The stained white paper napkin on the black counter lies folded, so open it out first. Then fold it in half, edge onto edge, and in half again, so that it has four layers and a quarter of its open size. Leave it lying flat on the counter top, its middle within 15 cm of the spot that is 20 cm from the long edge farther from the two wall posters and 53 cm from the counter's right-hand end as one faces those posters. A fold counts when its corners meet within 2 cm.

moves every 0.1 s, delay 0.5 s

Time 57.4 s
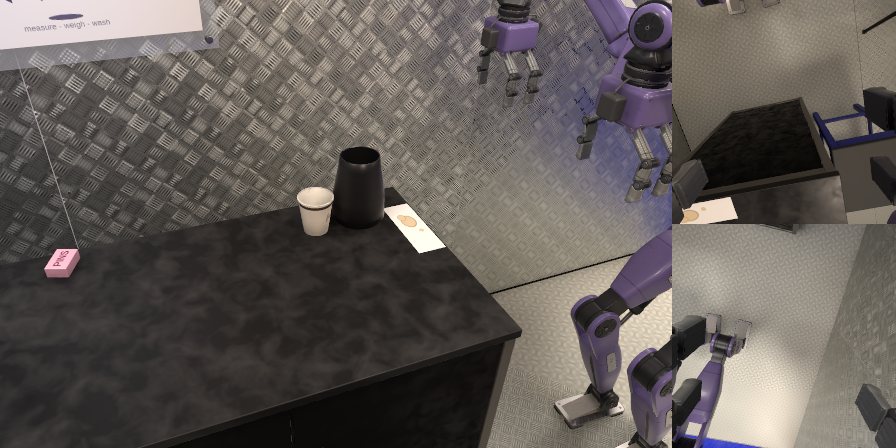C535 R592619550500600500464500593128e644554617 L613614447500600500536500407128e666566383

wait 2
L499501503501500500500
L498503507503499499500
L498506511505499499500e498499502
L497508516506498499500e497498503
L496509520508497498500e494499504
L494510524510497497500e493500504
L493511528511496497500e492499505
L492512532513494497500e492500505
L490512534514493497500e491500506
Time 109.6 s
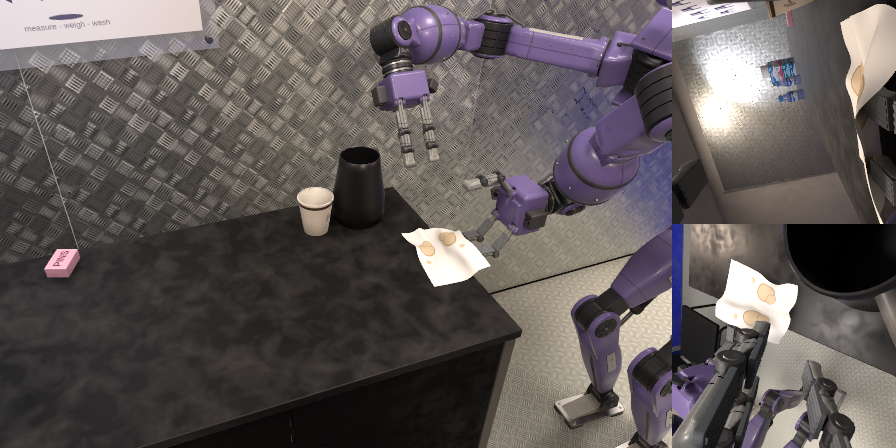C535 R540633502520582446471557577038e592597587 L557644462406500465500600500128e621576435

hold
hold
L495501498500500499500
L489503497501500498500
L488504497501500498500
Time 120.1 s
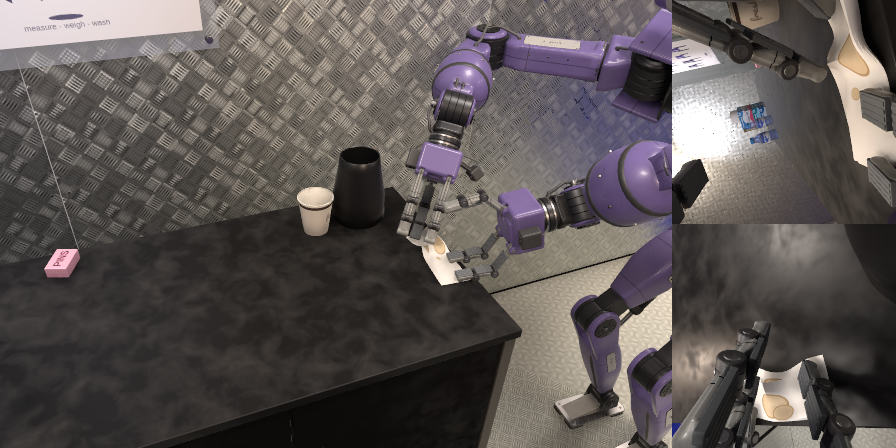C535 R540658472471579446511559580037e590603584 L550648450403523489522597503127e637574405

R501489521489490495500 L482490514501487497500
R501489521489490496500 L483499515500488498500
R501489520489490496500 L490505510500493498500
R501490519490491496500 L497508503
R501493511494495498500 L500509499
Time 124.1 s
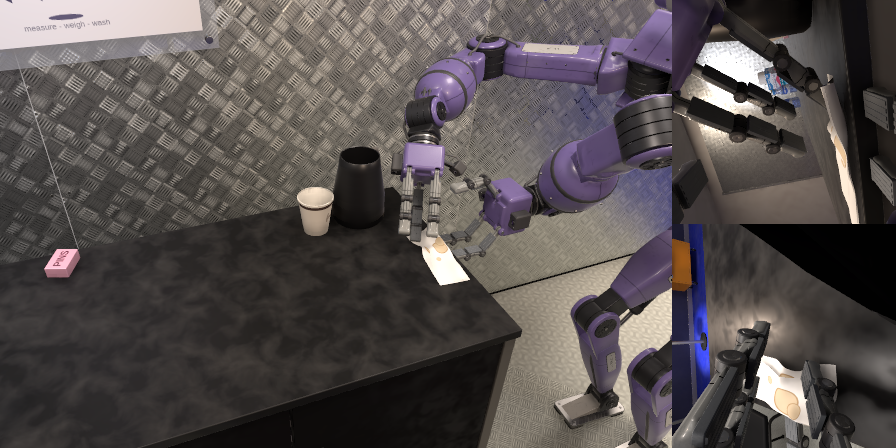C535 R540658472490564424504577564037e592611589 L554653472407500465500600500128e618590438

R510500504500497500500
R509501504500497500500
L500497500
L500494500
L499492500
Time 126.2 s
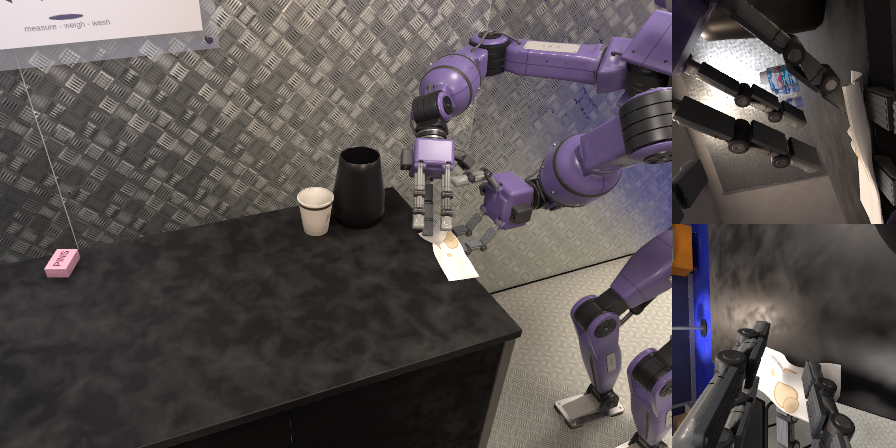C535 R546655474494564423499577564038e595609593 L554649472406500465500600500128e619586437

R509502503
hold
R500501500
hold
hold
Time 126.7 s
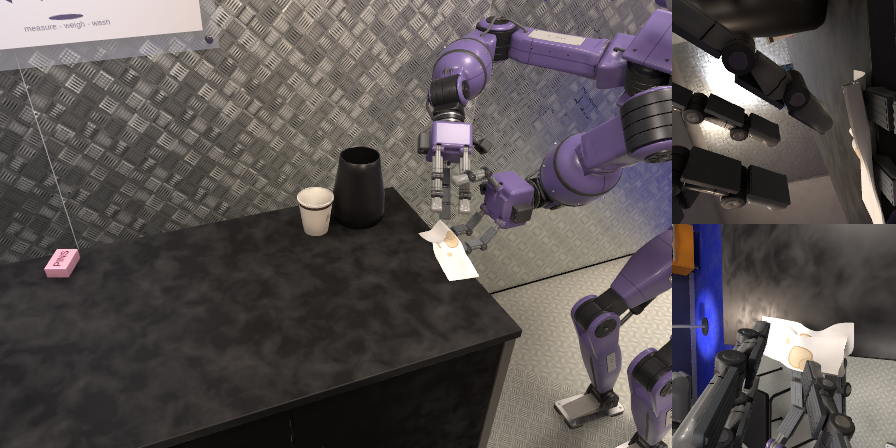C535 R556649479494564424500577564038e599602600 L554648472407500465500600500128e619586437

hold
R499503500 L500500499502500501500
R499505500 L500499497504500502500
R498505499 L501499497505500502500
R497504499 L501499497505500502500
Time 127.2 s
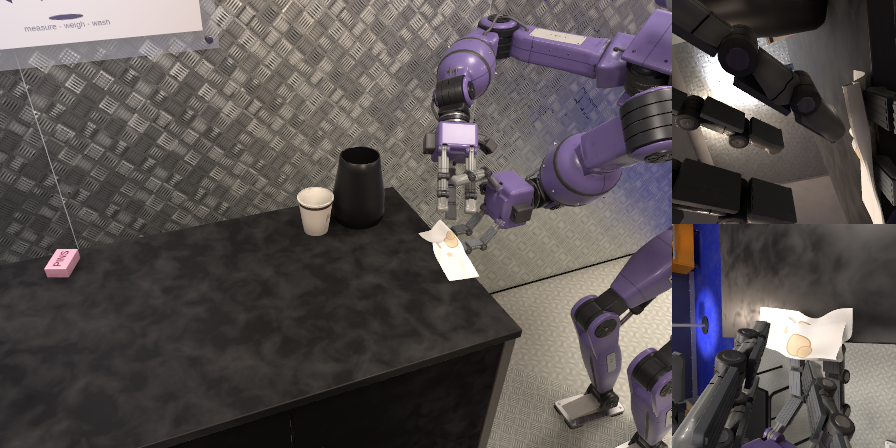C535 R558650480494564423500577564038e600602601 L554648472406500465500600500128e619586437

R497503499
R497502499
R497502499
R497502499
R497502498
R497501499
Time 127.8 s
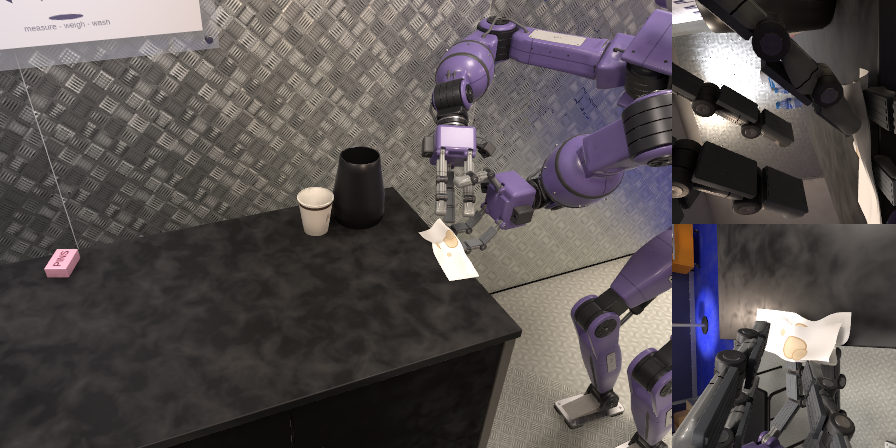C535 R557652479494564423500577564038e600603601 L554648471406500465497600507128e619587435

hold
hold
hold
R499501499
R499502499
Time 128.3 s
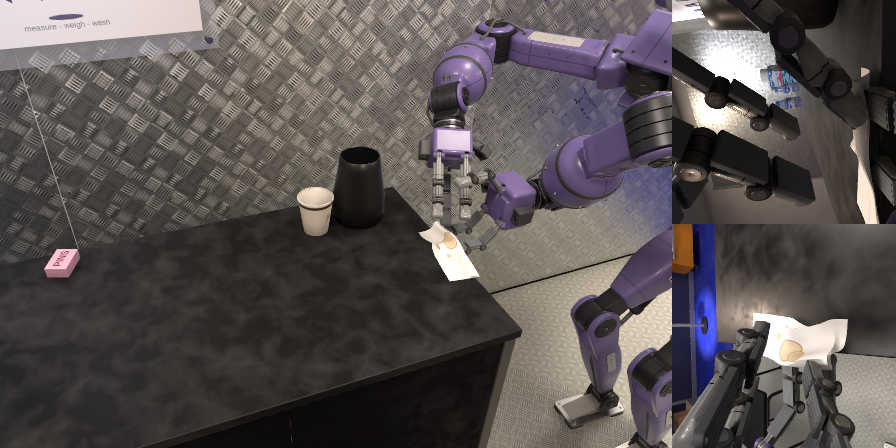C535 R556653479494564423500577564038e599604600 L554648471407500465497600508128e619587435

R499502499
R498502500
hold
R499501499
R499502499
hold
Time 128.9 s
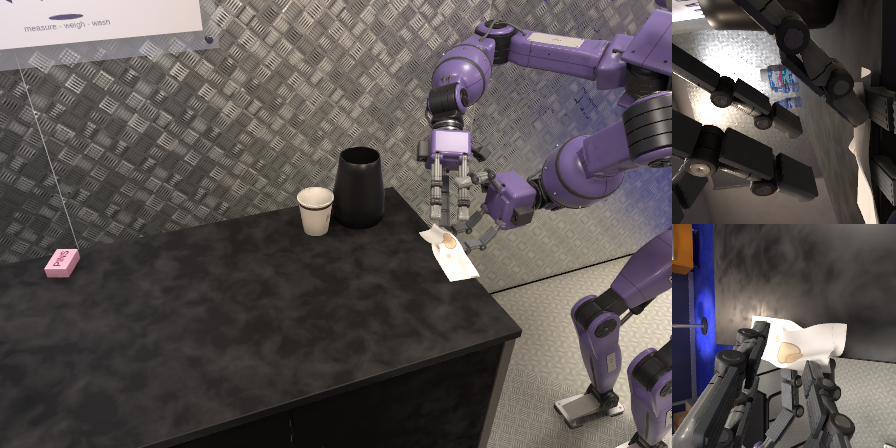C535 R555653478494564424500577564038e599605599 L554648471407500465497600508128e619587435

R499501500
L500499500
hold
hold
hold
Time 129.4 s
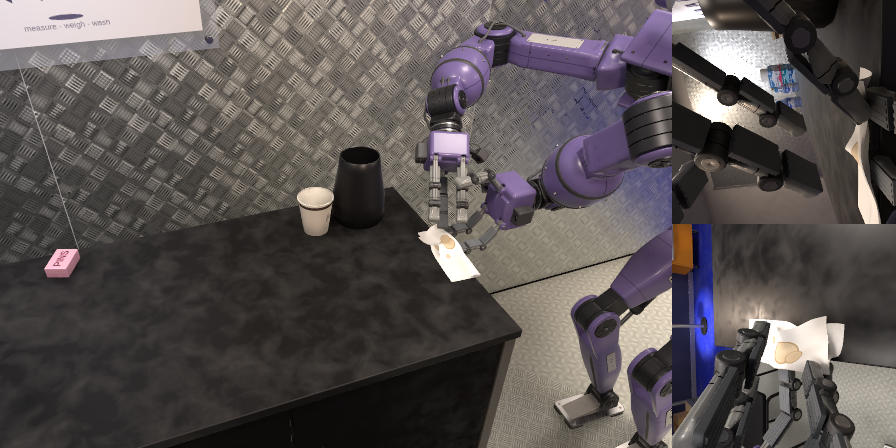C535 R554654478494564423500577564038e598606599 L554648471407500465497600508128e619587435

R500502500
R499502500
R499502499
R500500499
R500497500
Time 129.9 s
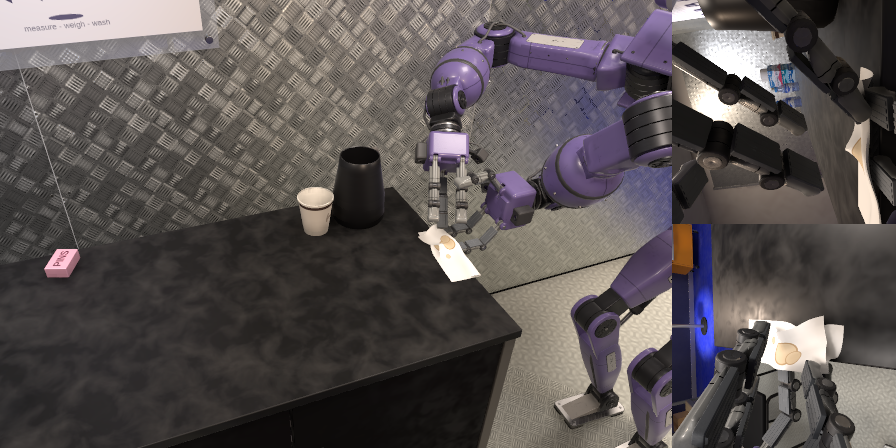C535 R554654478494564423500577564037e598606599 L554648471407500464497600508128e619587435

R501493500
R504488502
R506486504
R505491504
hold
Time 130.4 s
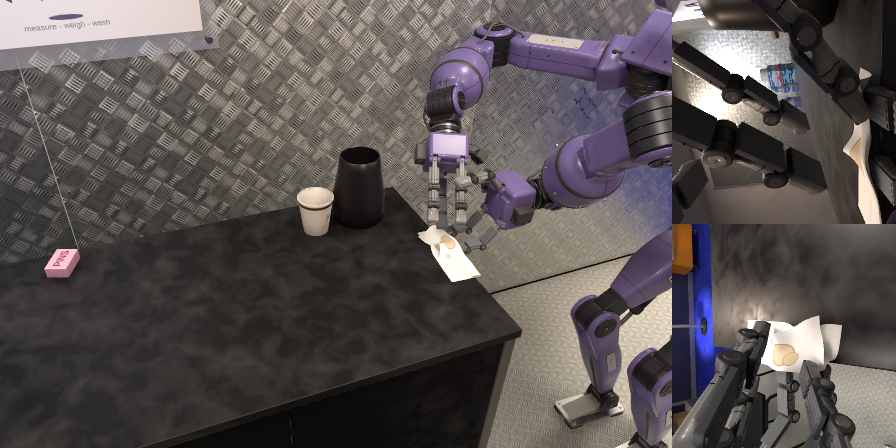C535 R554655478494564424500577564037e598606599 L554648471407500464497600508128e619587435

hold
hold
R493498500 L500504501496500498500
R485496500 L502509501492500497500
R480495499e493501490 L509515499494500498500
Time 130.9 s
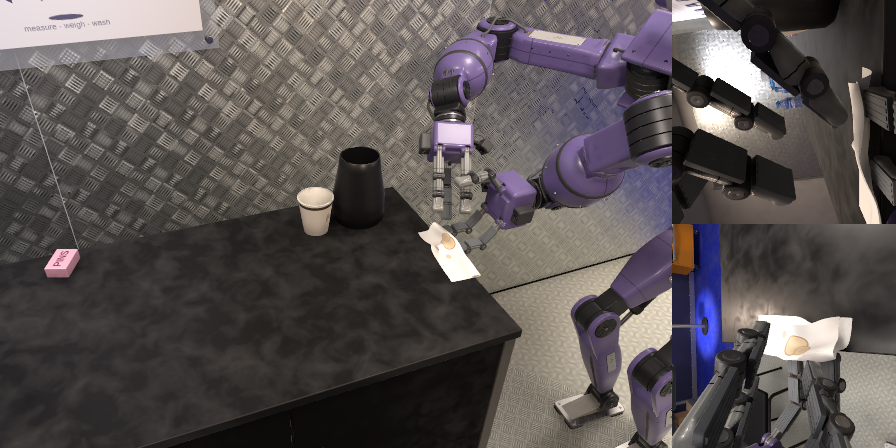C535 R556649479494564424499577564038e599603600 L555648471407500465497600508128e619587435

R481496497501500500500e493499490 L518520497
R489498493507502499500 L529523497e497517504
R497501492513503497500 L537524498e496517510
R499500491516504497500 L539521501500500500500e494501537
R499502491517504497500 L535516502e495483565
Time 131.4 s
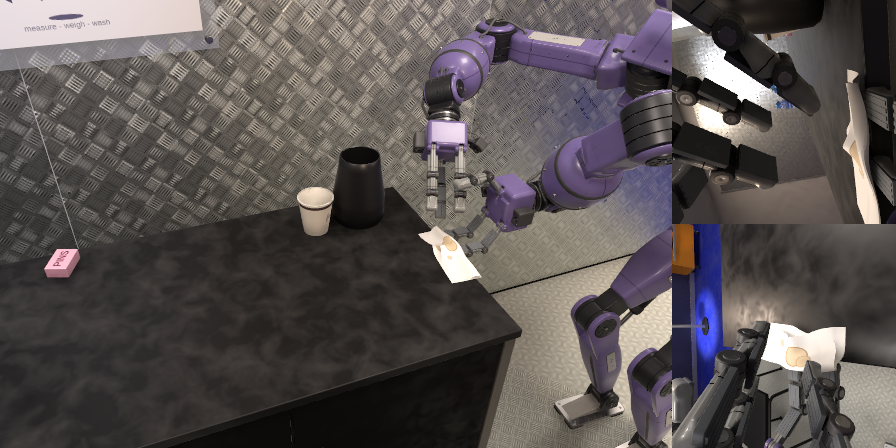C535 R552649479494564423500577564038e599604599 L555650471407500464500600501128e619587436

R499501491516504498500e485489469 L520505501e499482553
R500503491516505498500
R501503489517505497500 L501501498
R499498488516504497500 L499499499500499500500
R500502491517504497500
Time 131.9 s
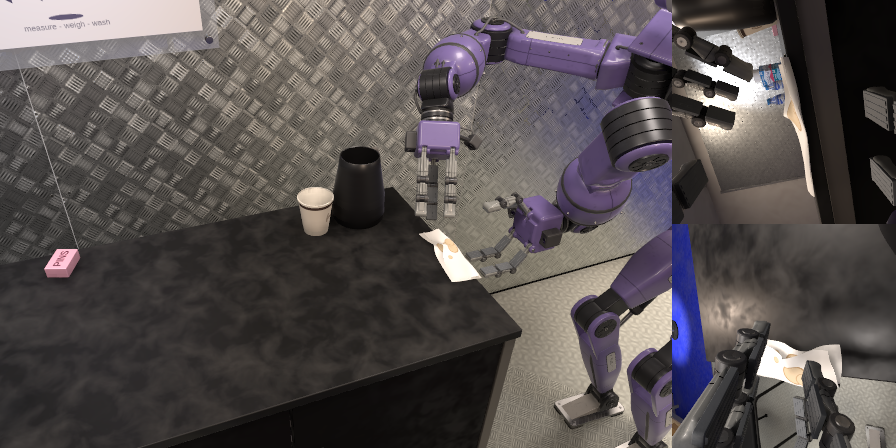C535 R547648475495578437505563578038e593601590 L573662470406500465500600500128e616593444

R500501492516504497500 L500500501
R500501490516504497500
R500502490516504497500
R501501490516504498500
R501501491515503498500
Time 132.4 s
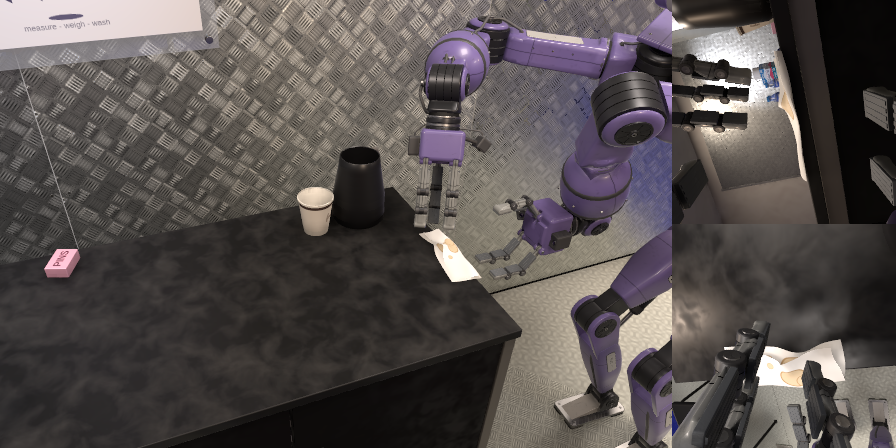C535 R547649470495593464515536592038e585595571 L576663470406500465500600500128e616588457

R500500494510502499500
R500500498
hold
hold
R501514499 L501504501500500500460
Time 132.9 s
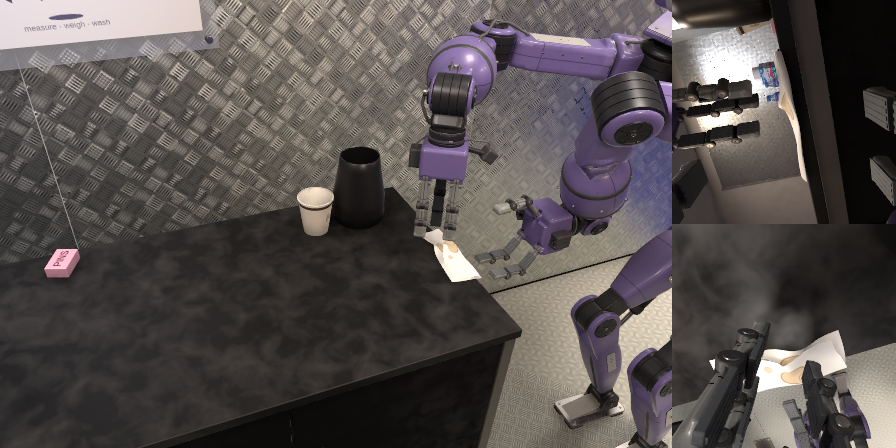C535 R547650465499600494523506597038e582592548 L576663470407500464500600500128e616589457

R502527498500501500500e499510500 L501508502500500500460e499506506
R502527499 L501511504500500500460e499508509
R501515499 L501510504e500509511
R501508500 L502510504e500509510
R500505500 L502509503500500500460e499507506
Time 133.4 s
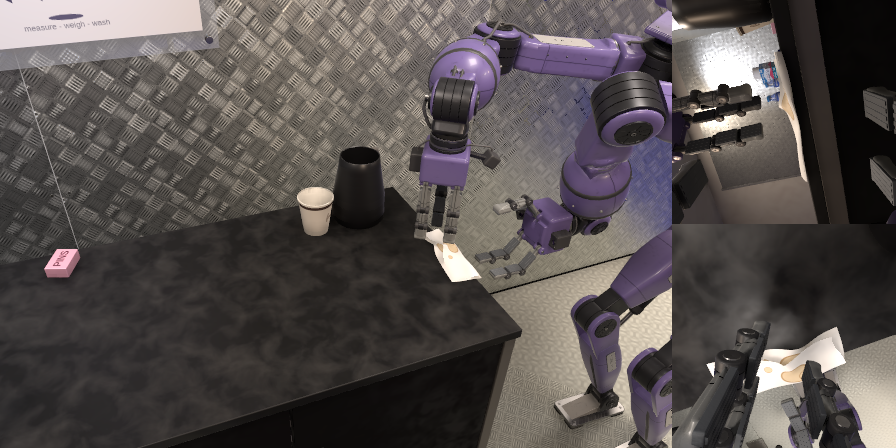C535 R547650464499600500525500597038e582591541 L576663470407500464500600500128e616589457

R500504500 L502507502500500499460e499504502
R500502500 L500502501500500500460e500502502
R500501500 L500499500500500500471
R500501499500499500500
R497501497500492500500 L500500500
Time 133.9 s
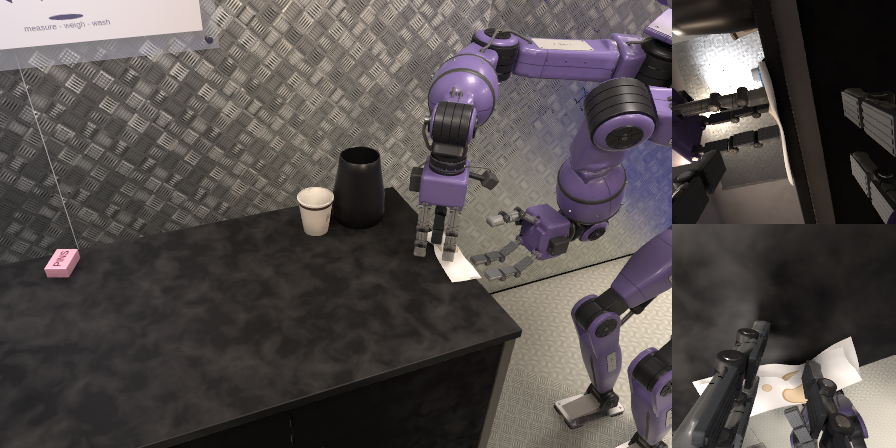C535 R548660464499600500525500597038e582594541 L577669472407500464500600500094e616593462

R494501495500485500500
R493501495500482500500
R494501494500481500500
R494501494500481500500
R494501495500481500500
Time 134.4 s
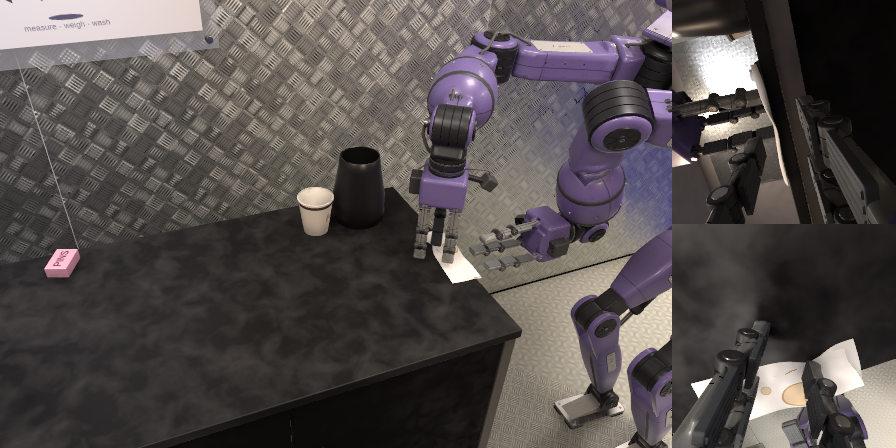C535 R548661464500600500523500597038e582595541 L577670472407500464500600500035e616594462

R495501495500481500500
R495501494500482501500
R495501494500482501500e501498492
R496501494500481500500
R496501495500481500500
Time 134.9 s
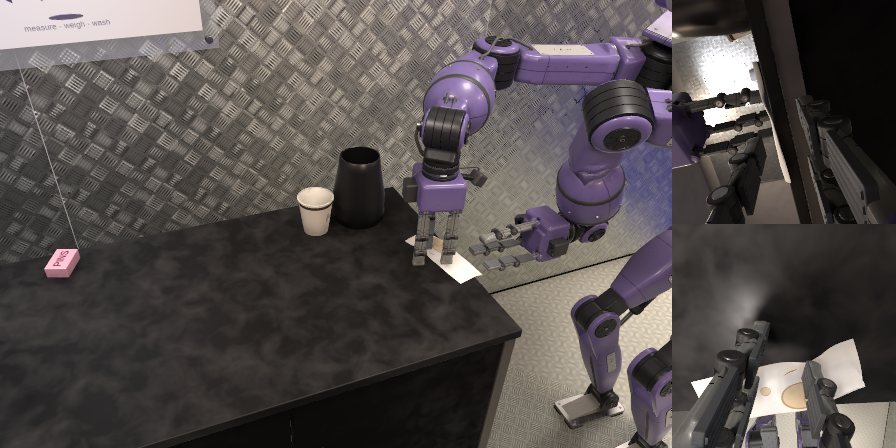C535 R545661461500600500489500599038e582597537 L577670472407500464500600500035e616594462

R497500496500482500500
R498501496500482501500
R498501495500481501500
R499500496500481500500
R499501497500482500500
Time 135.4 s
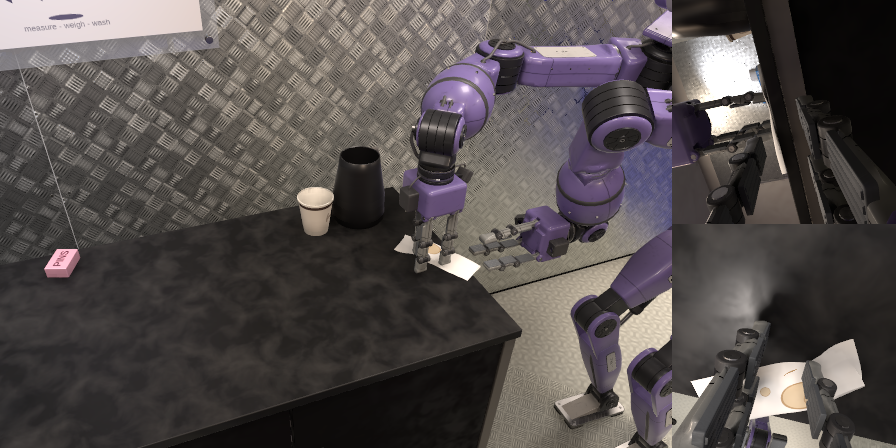C535 R542661458500600500455500589038e583597532 L577670472407500464500600500035e616594462

R500501497499482500500
R501500497500481500500e501498498
R502501497500481500500
R502501497500482500500
R502500498500482500500
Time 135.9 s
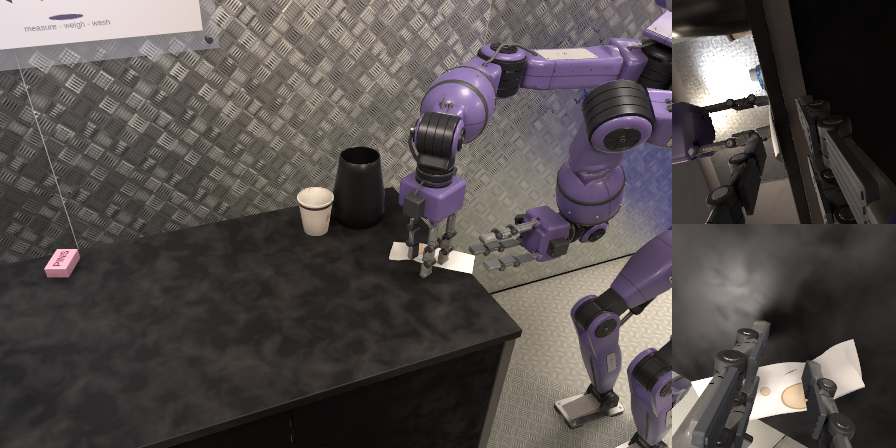C535 R541661455500600500427500568038e583598529 L577670472407500464500600500035e616594462

R503501498500481500500
R503501498500481500500
R502500498500483500500
R501501499500490500500
hold
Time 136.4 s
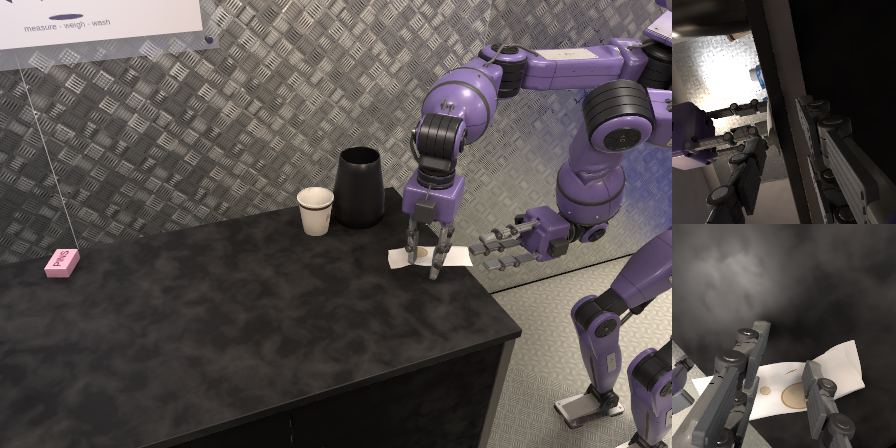C535 R542661454500600500408500538038e583598527 L577670472407500464500600500035e616594462

hold
hold
R500500500500500500500
L492497496
L479491490
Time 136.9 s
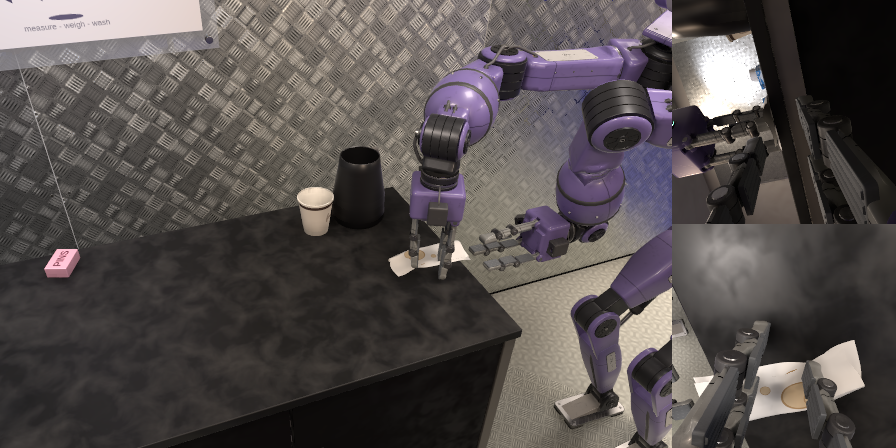C535 R543661453500600500401500512038e583599527 L577670472407500464500600500035e616594462

L471489486
L471493487
L478498491
L485499495
L492500497
hold
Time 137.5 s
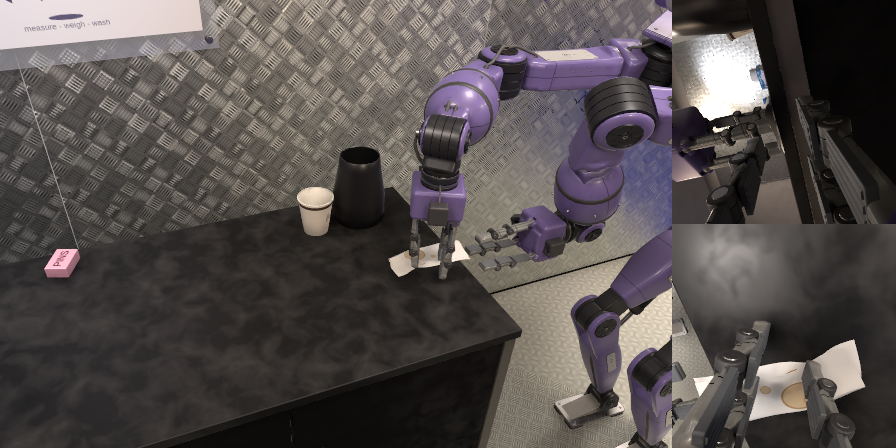C535 R543661453500600500401500512038e583599527 L573668470407500464500600500035e616591461

hold
hold
R502501502 L500499500
R505500502e499497505 L500498500
R504497502e500495506 L500497501
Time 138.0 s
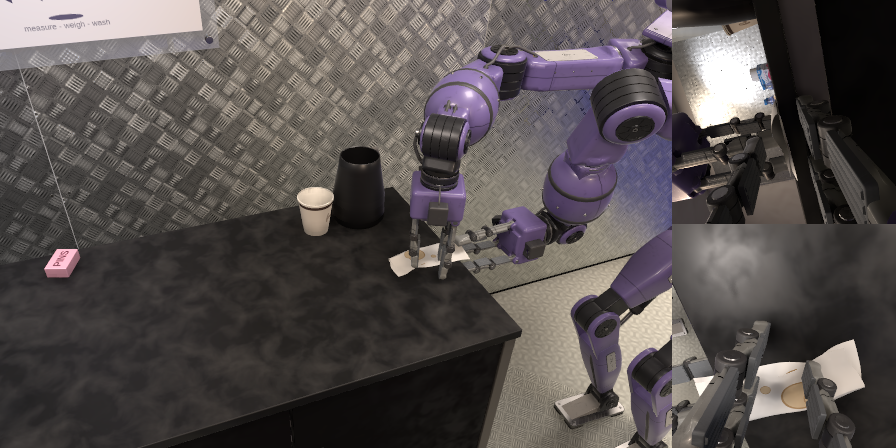C535 R543661453500600500401500512038e583599527 L562666466407500464500600500035e616588458

R501494500500499500500e501495503 L500497501
R498490500500494500500 L500497500
R497489500500489500500 L500498500
R495492502500485500500
R493498504500483500500 L500499500
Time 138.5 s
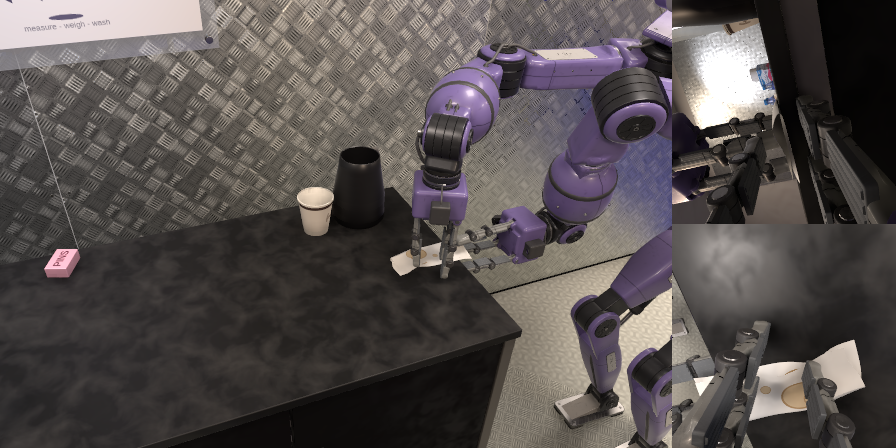C535 R545661454500600500401500512038e583598528 L562666466407500464500600500035e616587457

R492501505500482500500
R491501505500482500500
R491500505500482500500
R493501505500483500500
R496506503500490500500
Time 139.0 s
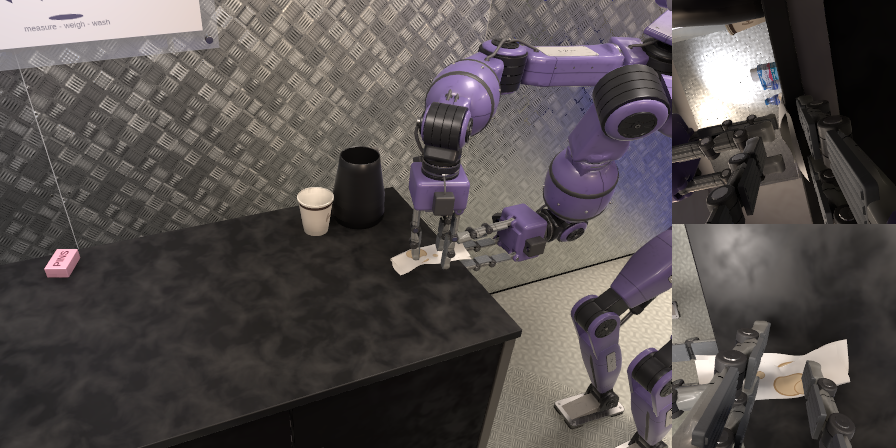C535 R543656454500600500400500494038e583596528 L562664466407500464500600500035e616586457

R498510501
R500510500
R500507500500500500500
R500504500
hold
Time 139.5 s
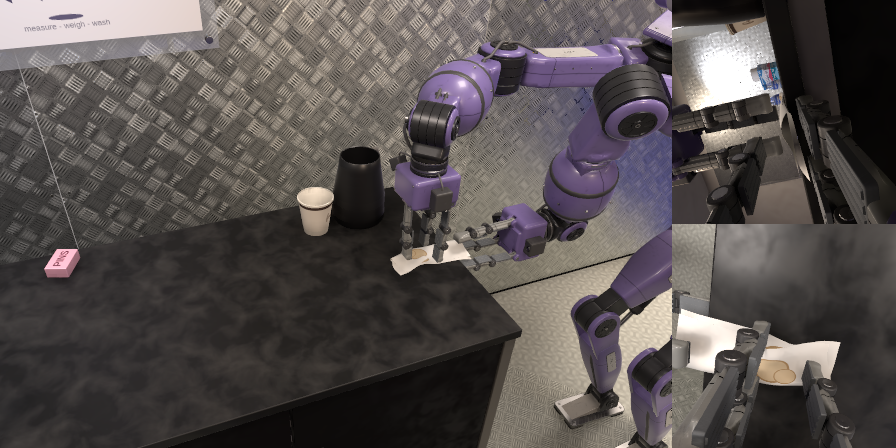C535 R539657457500600500407500462038e583597529 L562664466407500464500600500035e616586457

hold
hold
L500500500500500500472
hold
hold
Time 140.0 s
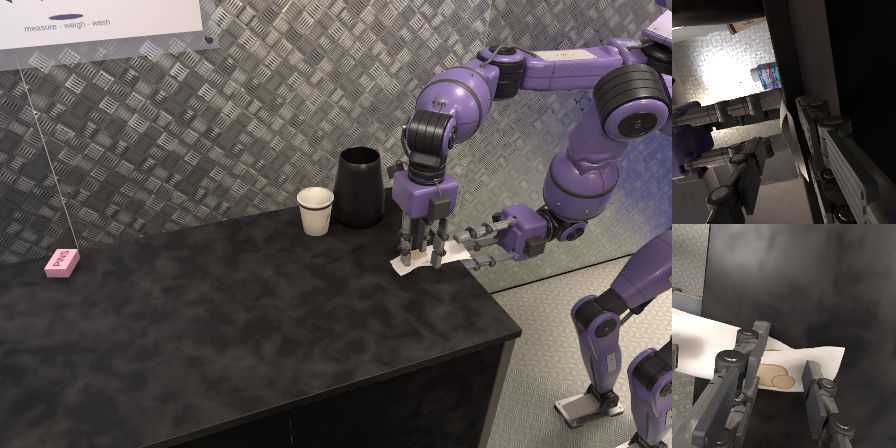C535 R538661457500600500408500461038e583599529 L562664466407500464500600500035e616586457

hold
hold
hold
hold
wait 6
L498496499501500498500
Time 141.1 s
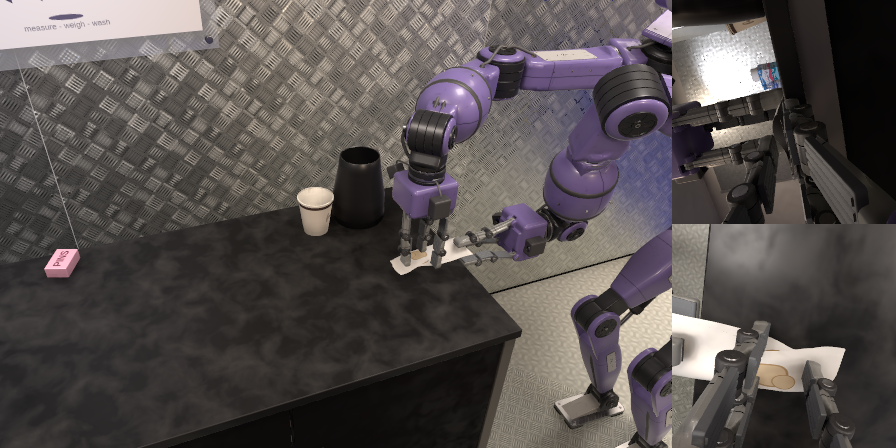C535 R538661457500600500408500461038e583599529 L562664466407500464500600500004e616586457

L497491499502500495500
L497489499503500494500
L498492499503499494500
L497493498502499494500e505484489
Re500496500 L496493499502500494500e505486484
L496493498502500494500e505488481
L495492498502500495500e505489481
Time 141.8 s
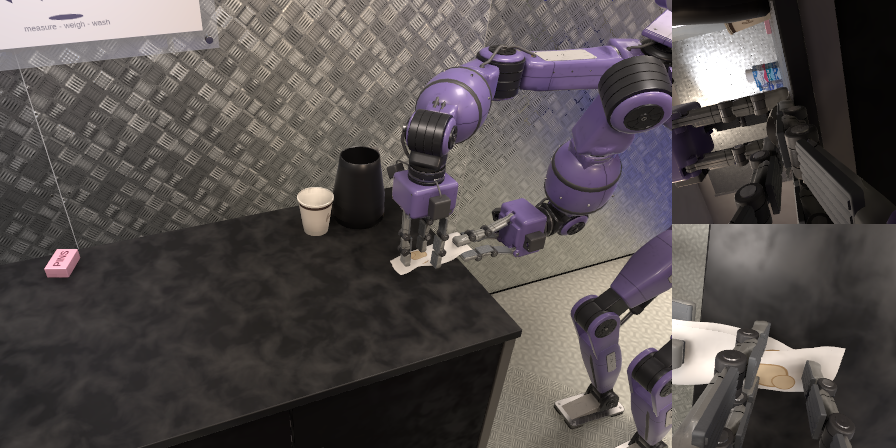C535 R538661457500600500408500461038e583599529 L561662466407505464505600502004e617582456

L496495498502500494500e505492482
L495493498503500494500e506491482
L495494498503500493500e507490481
L494495497503500493500e507492481
L494495498503499494500e506495482
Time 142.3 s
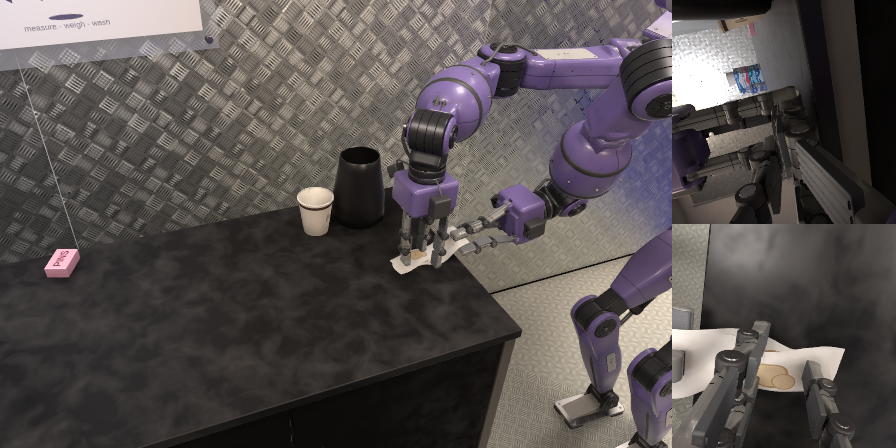C535 R538661457500600500408500461038e583598529 L560658465408517464516599506004e620573449

L494495498502499494500e506495483
L497498498501500496500
hold
hold
hold
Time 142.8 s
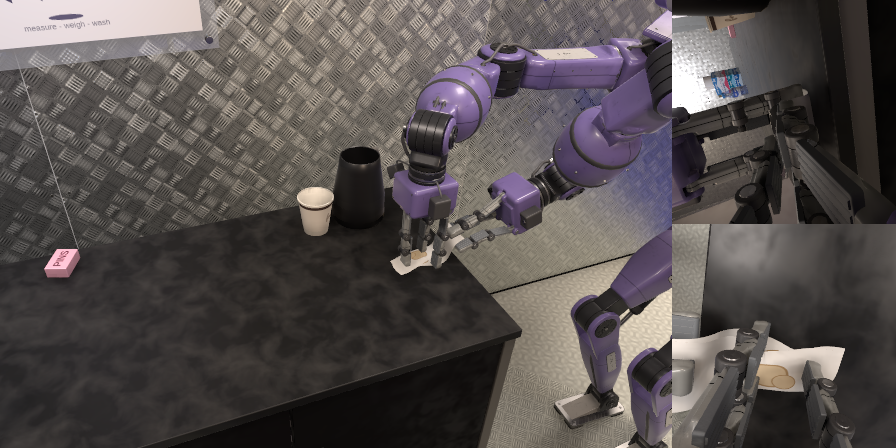C535 R538661457500600500408500461038e583598529 L557655464411530464528595511004e623568439

R499495499
R497489499
R493478499
R488467500 L499499500500500499500
R485456501 L495496499502500496500e504500488
R485451503 L491494496503499493500e507500479
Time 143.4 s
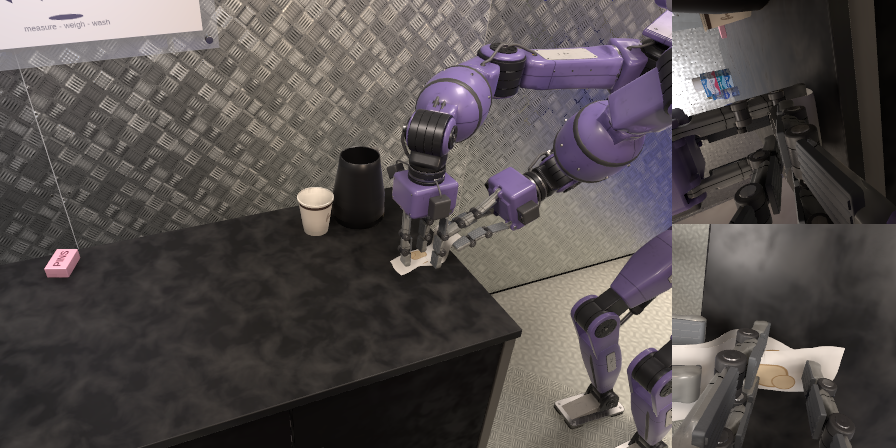C535 R538661457500600500408500461038e583598529 L556654463413534465532594513004e625567434

R488449504 L488494494504498491500e508496481
R492450505 L486494495504499490500
R494452506 L485495496504499491500
R497459505 L486498495504499491500
R499476503 L485500495504499492500
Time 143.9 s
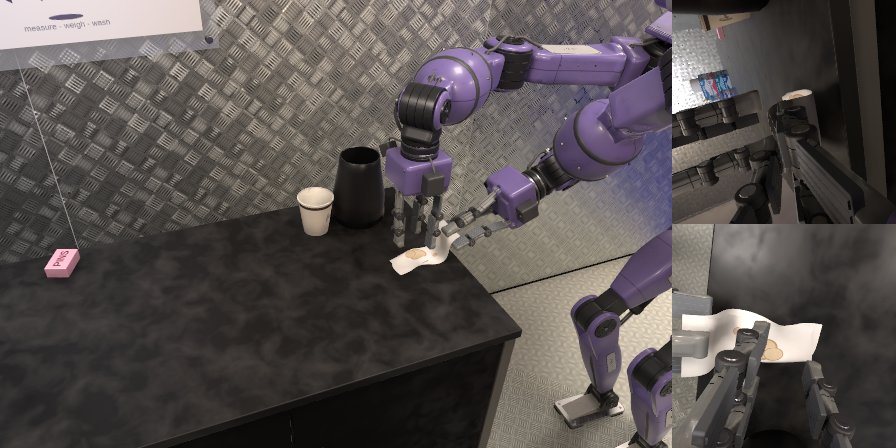C535 R534647457500600500408500461038e585592524 L555653463414537465534593514004e625567432

R500492500 L485502494503499494500
L486505495503499495500
R499501500 L487506495502499495500
L489507495501499497500
L491508497501499498500
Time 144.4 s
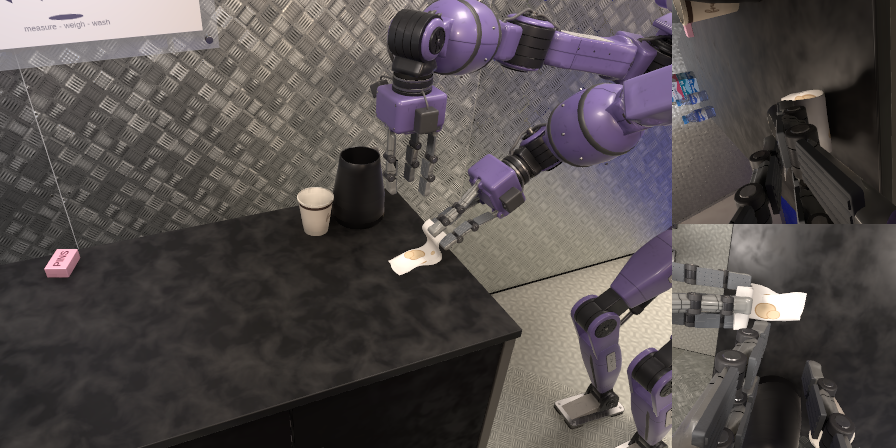C535 R529620460500600500408500461038e589579516 L547651460423553466549585521004e629564426

L495506498
hold
hold
hold
L497502497502494497500
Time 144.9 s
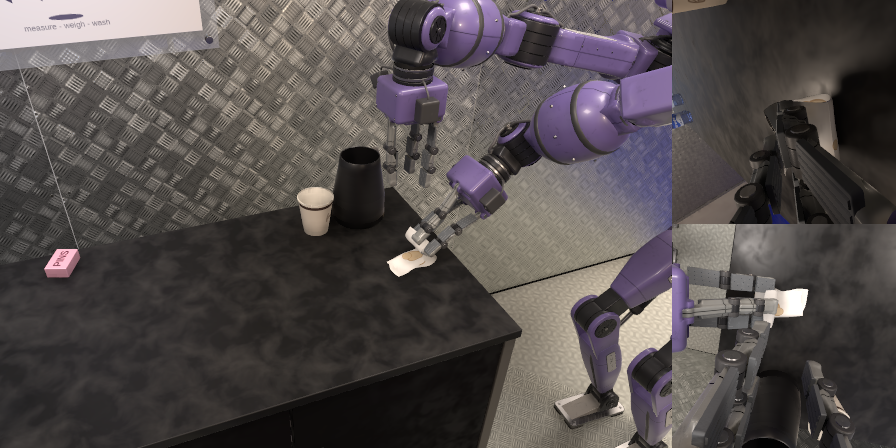C535 R529618460500600500408500461038e590578514 L540653457429562467556579526004e628566426

L495504495504489493500
L494505496504490493500
L495504496502494495500
L496504496502496497500
L497503497
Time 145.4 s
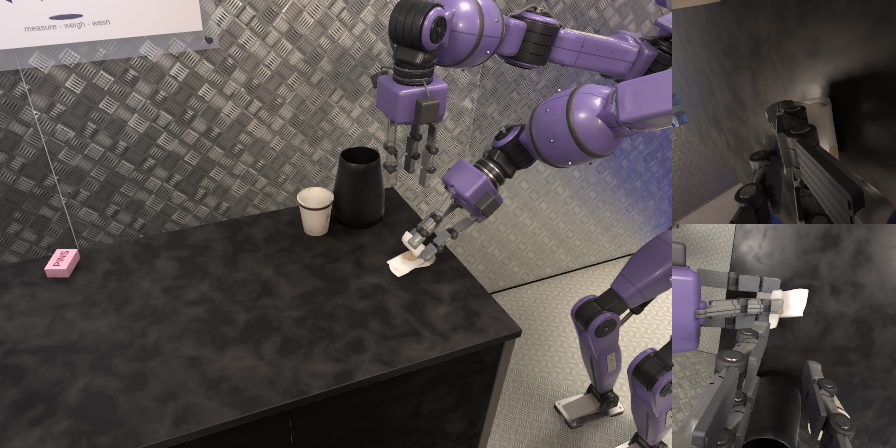C535 R529618460500600500408500461038e590578514 L539654457430563467557578527004e628567426

L498502498501499499500
hold
hold
hold
L498500498500500500522
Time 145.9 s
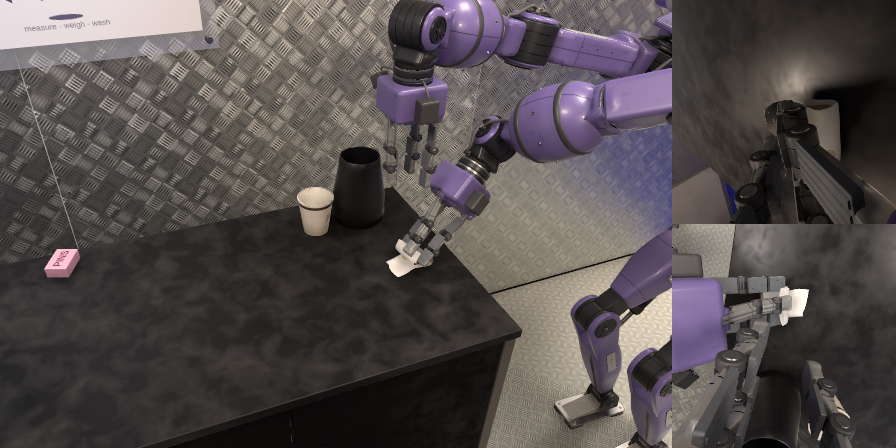C535 R529619460500600500408500461038e590578514 L536657454442571461559570540004e625570429

L495500496
L496500497
L498500499499500501500
L499501500498500502500
L500503501498500503500
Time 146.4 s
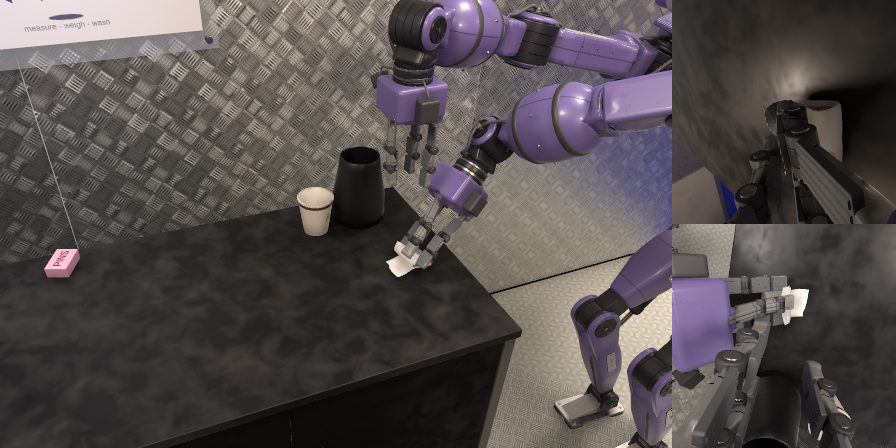C535 R529619460500600500408500461038e590578515 L535657454443572461560569541004e625571429

hold
L500501500
hold
hold
hold
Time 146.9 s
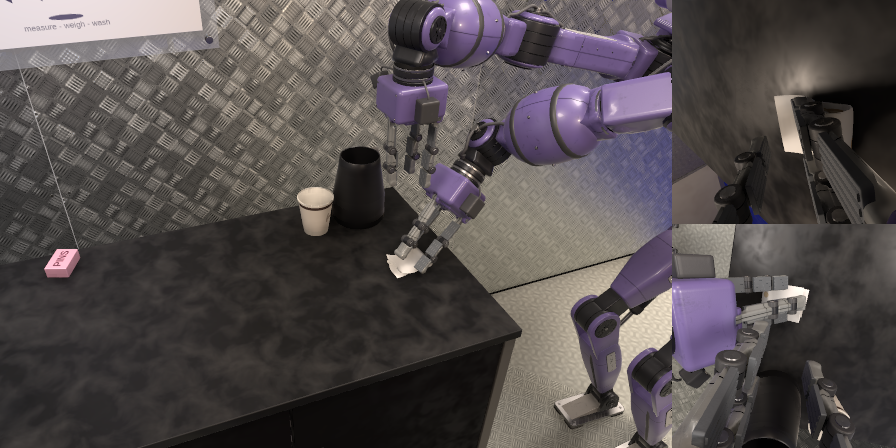C535 R529619460500600500408500461038e590578514 L534657453441570460558571540026e625571429

L501499500496500506500
L502498501492500511500
L503498503491500513500
L503497502491500513500e495502515
L503499501491500513500
L502499502491500513500
L502500502492500512500
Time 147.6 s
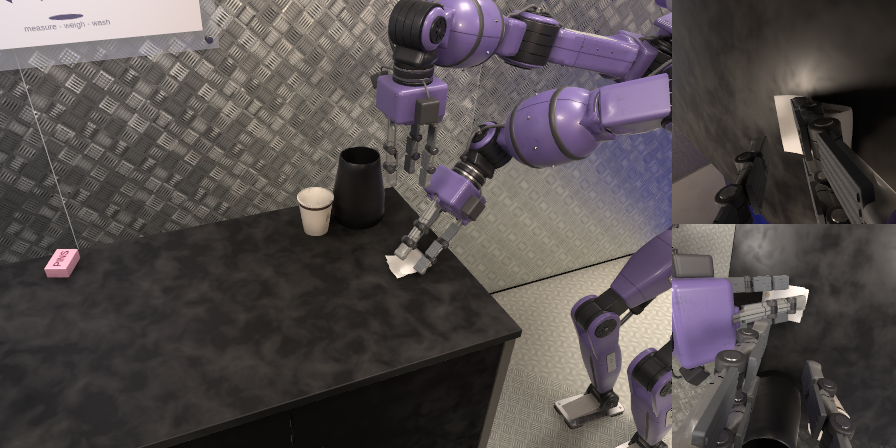C535 R529619460500600500408500461038e590578514 L534658453438567458555575538026e624572430

L502500501492500512500
L502501501492500512500e493519510
L502501502492500511500e494523503
R500500500 L500501500495499507500
L498501498
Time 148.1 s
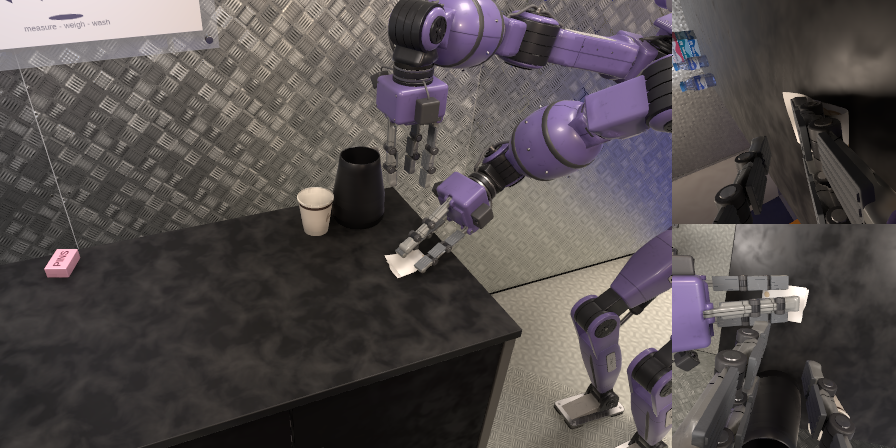C535 R529619460500600500408500461038e590578514 L536657454425542449535591523026e621574438

L497501497
L497503497
L497503497
L497503497500499500500
L498502497
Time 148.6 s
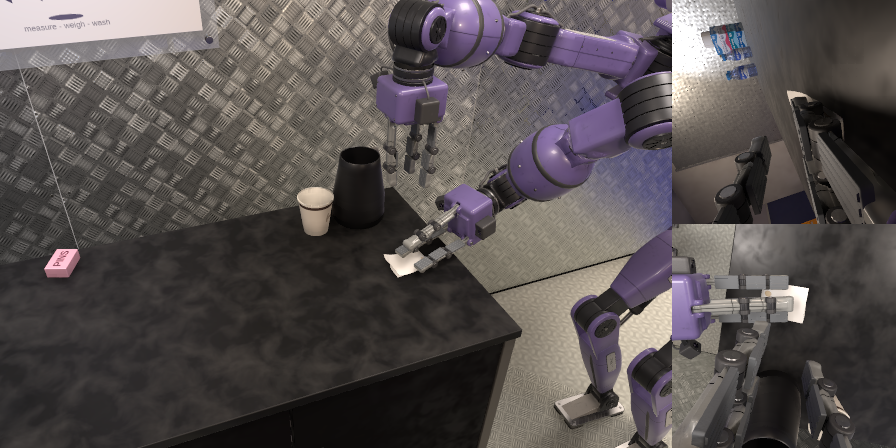C535 R529619460500600500408500461038e590578515 L536657455419520445516598511026e618583441

L499502499
L499502499
L499502499
hold
hold
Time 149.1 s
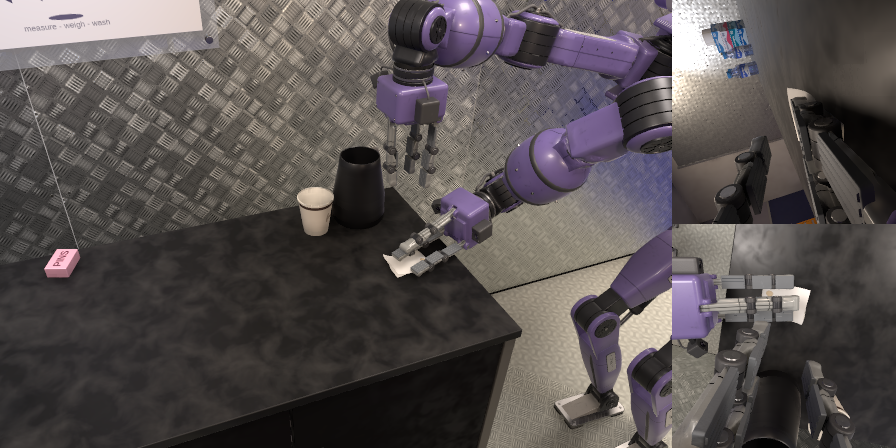C535 R529619460500600500408500461038e590578515 L535658453419519444516598511026e618585441

L500501500500499500500
hold
hold
hold
L499497500
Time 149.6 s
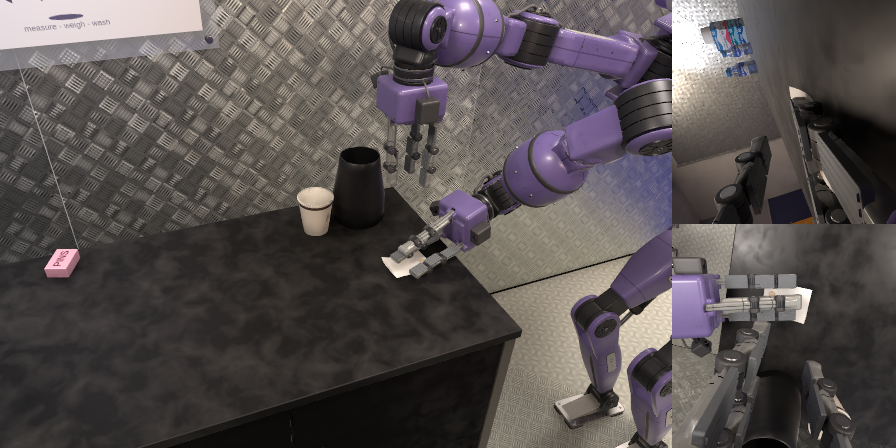C535 R529618460500600500408500461038e590578515 L534659453420519444515598511026e618585441

L499494500
L501489500
L502486501500501499500
L502484502501501499500
L502485502501501499500
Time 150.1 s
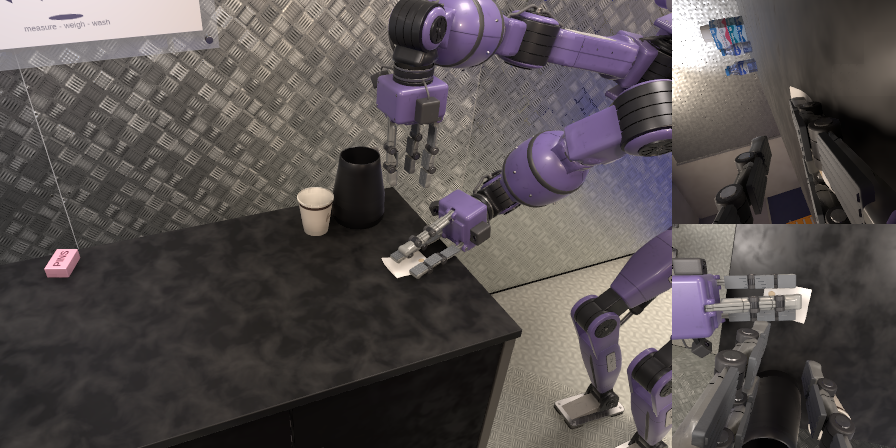C535 R529618460500600500408500461038e590578515 L534659453420519443515598511026e618586442

L502491501
hold
hold
hold
R510496508 L508499505500503500533
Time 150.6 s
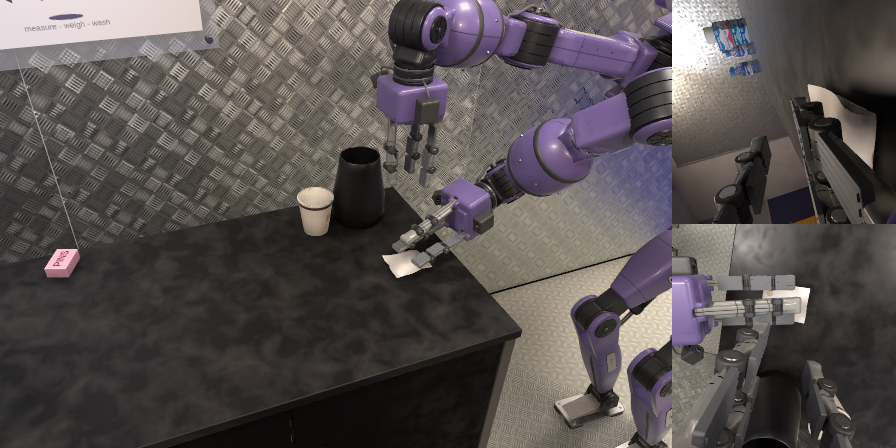C535 R529618460500600500408500461038e590578515 L535652453420520444517598512026e619580440

R521492516e488494548 L517497510500507501500
R525490522e490493550 L520496512499508501500
R526490521e494494542 L520496511499508501500
R525491519 L519497511500508501500
R525491519 L519499510500508500500
R525491519 L516504508
